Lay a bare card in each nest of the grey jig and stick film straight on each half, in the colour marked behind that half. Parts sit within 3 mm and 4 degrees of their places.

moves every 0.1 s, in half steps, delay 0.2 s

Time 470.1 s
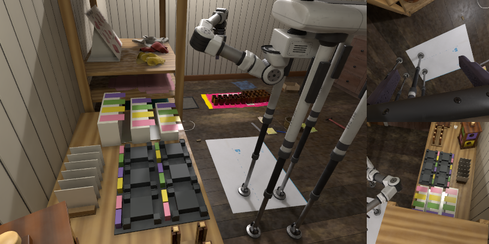C534 R557604590500600501505499600110e524561507

hold
R508490502
R520476503
R539470508
R554478511
R560490512
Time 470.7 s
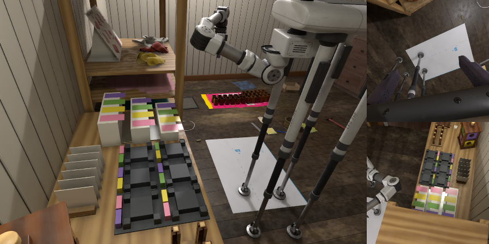C534 R561600591501600501505499600110e525558509

R554498511
R539500508
hold
hold
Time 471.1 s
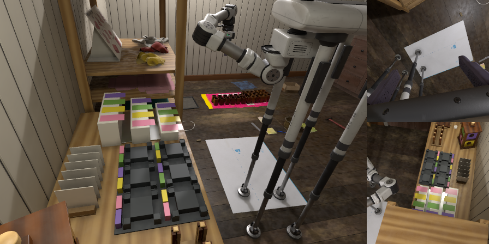C534 R571599593500600501505499600110e527555515

hold
R500500500
B501503502
B504509505
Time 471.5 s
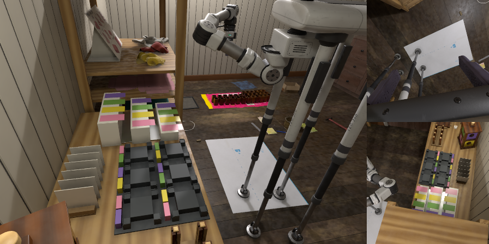C534 R572599593501600501505499600110e527555515

B507516508
B510522511
B512527514
B514532516
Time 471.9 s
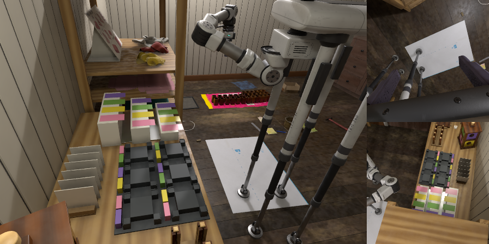C534 R568599588501600501504499600110e526555510

B516536518
B517540520
B518543523
B519545524
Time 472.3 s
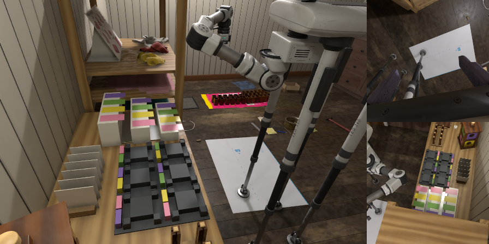C534 R558599570501600501499499600110e520555493

B520546524
B520547523
B519546523
B518544523
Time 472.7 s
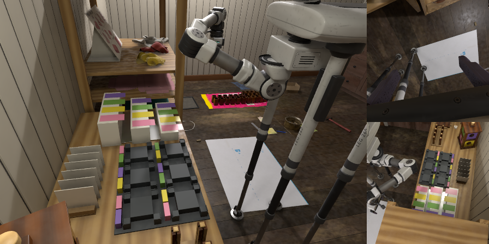C534 R545599545501600501493499600110e512555466

B517541522
B516538519
B515534517
B513529515
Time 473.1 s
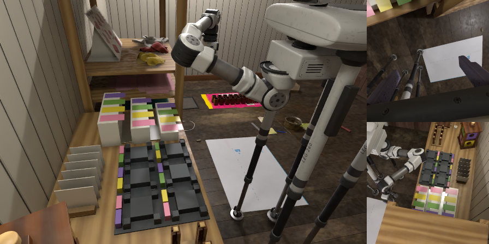C534 R534599520501600501486499599110e506555438

B511523513
B508517509
B505511506
B502506503
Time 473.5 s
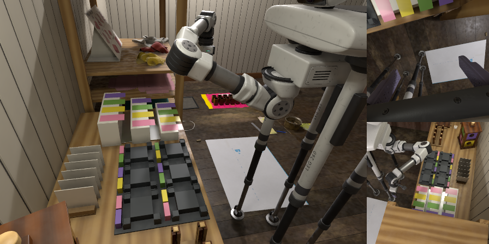C534 R528599503501600501482499598110e502555417

hold
hold
hold
hold
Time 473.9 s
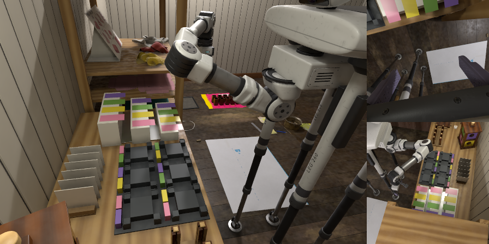C534 R527599501500600501482499598110e502555414

hold
R500496500
R500484500e500484500
R500466500e500466500
R500452500e500452500
R500448500e500450500
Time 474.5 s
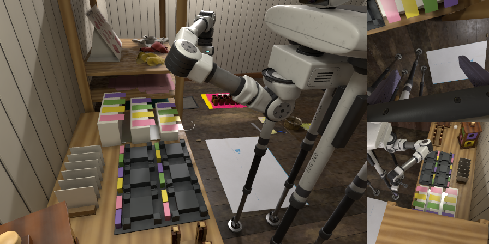C534 R527597501501600501482499598110e502552415

R500448500e500450500
R500458500e500454500
R500476500e500470500
hold
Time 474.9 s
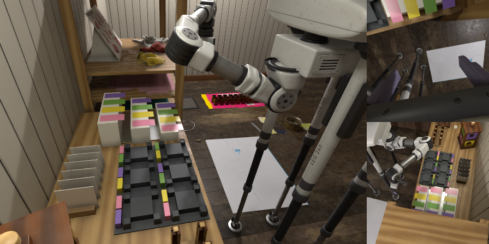C534 R527588501500600501482499598110e502544415

hold
R500500500
hold
hold
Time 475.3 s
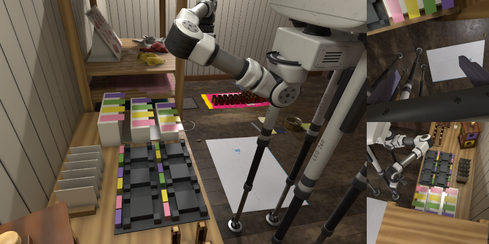C534 R527585501500600501482499598110e502541414

R490504483
R480508461
R467514438
R462516428
R459518422
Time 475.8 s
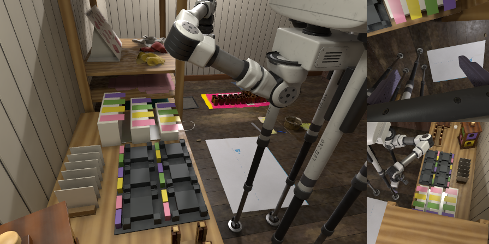C534 R525586498500600501482499598110e502542411

R460516424
R466514434
R473510448
R485506469
